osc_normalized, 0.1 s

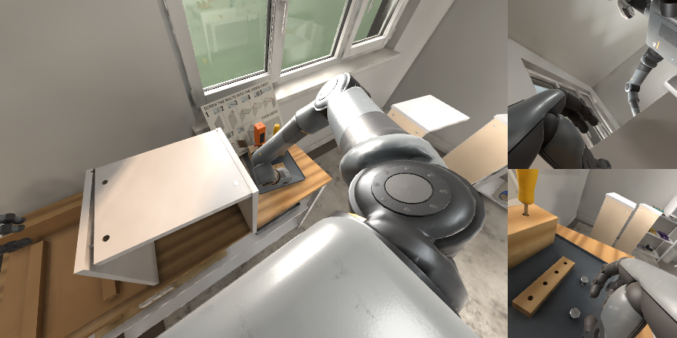R 449 -386 795, 23 -4 -97, -14 -99 0, 14, tips 17 25 107, 26 67 109, 6 44 75, -13 40 66. L 491 335 1116, 3 -86 -50, -1 50 -86, 49, tips 17 -14 123, 27 -80 125, 6 -80 124, -13 -40 67. Base. Head -33 54. Camera 112 -39 1518, 50 -32 -80, -54 -84 0

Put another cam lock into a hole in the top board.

[0.028, -0.003, -0.032, 0.000, 0.000, 0.000, 0.72, 0.000, 0.000, 0.000, 0.000, 0.000, 0.000, 0.000, 0.000, 0.000, 0.000, 0.000, 0.000, 0.000, 0.000, 0.000, 0.000, 0.000, 0.000, -0.03, 0.000, 0.000, 0.000, 0.000, 0.000, 0.000, 0.000, 0.000, 0.000, 0.000, 0.000, 0.000, 0.000, 0.000, 0.000, 0.000, 0.000]
